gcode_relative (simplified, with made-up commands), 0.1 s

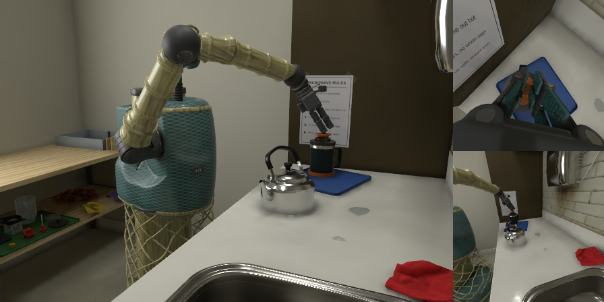R 544 372 199, 34 44 -83, 79 -62 0, 13. Camera 1461 -789 407, -79 58 -21, 60 80 0

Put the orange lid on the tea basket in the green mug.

G91 G1 X-0.1 Y1.2 Z-3.7 A0.0 B0.0 C0.0 S0.0
